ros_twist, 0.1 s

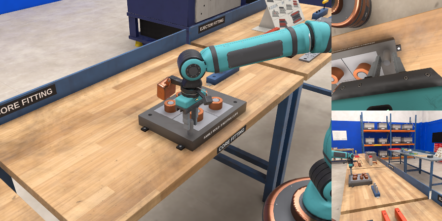R 470 411 947, 0 0 -100, 1 100 0, 32. Camera -150 1231 1619, 57 -64 -51, -75 -66 -2

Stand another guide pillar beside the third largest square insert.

twist: {linear: {x: 0.010, y: -0.018, z: 0.160}, angular: {x: 0.00, y: 0.00, z: 0.00}}
gripper: {position: 0.032}
